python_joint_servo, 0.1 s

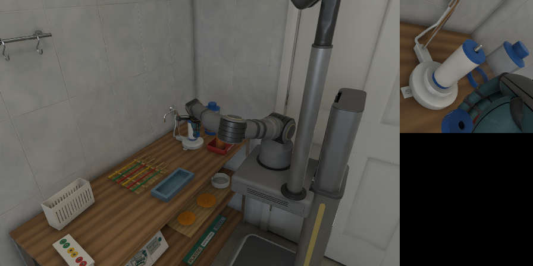R joints -74 73 -88 115 54 50 37, 473 -28 139, 0 1 -100, 38 -92 -1, 29, tips 13 17 104, 17 59 105, 3 59 105. Torso joints 570. Base. Camera -167 954 783, 47 -74 -48, -85 -52 -2
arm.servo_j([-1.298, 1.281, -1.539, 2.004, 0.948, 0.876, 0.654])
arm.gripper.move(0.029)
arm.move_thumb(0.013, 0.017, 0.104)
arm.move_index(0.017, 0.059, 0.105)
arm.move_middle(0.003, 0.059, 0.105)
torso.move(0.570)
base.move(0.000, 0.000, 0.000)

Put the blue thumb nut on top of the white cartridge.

arm.servo_j([-1.183, 1.119, -1.574, 1.942, 0.926, 0.804, 0.375])
arm.gripper.move(0.014)
arm.move_thumb(0.014, 0.033, 0.101)
arm.move_index(0.017, 0.048, 0.102)
arm.move_middle(0.003, 0.052, 0.103)
